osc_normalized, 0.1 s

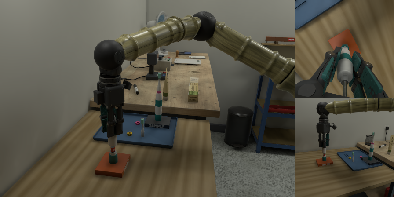R 848 -107 145, 1 -1 -100, -50 87 -1, 26. Camera 793 611 514, -8 -93 -35, -100 8 1

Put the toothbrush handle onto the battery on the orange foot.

[-0.005, 0.000, -0.035, 0.000, 0.000, 0.000, 0.63]
